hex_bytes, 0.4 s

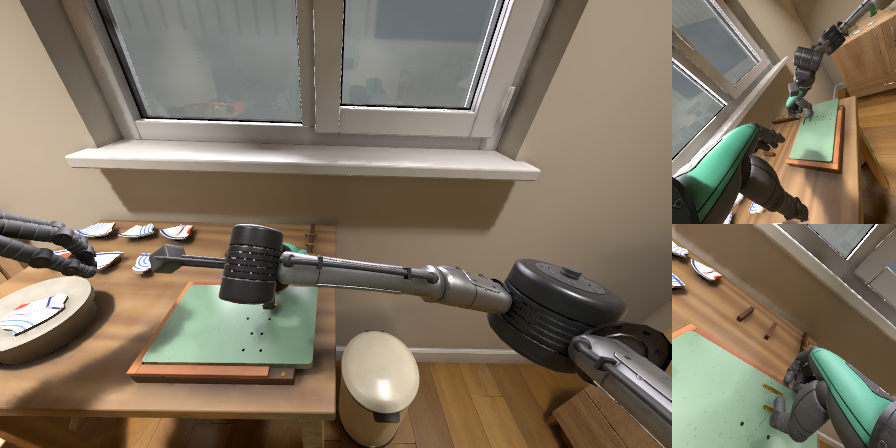R -100 344 292, -6 99 10, 2 -10 99, 10, tips 18 28 110, 18 63 108, 7 43 74, -10 40 66, -22 39 59. L -336 221 174, 21 97 15, -77 26 -59, 93, tips 15 8 124, 21 -101 126, 4 -101 126, -13 -102 122, -28 -102 104. Base. Camera 388, 2 56 83, 100 -3 0

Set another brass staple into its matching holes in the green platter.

677B6E7E09367FF7FFEB17EF83C7D680080080080080080080080080080080080080080080080080080007E800800800800800800800800800800800800800800800800800800
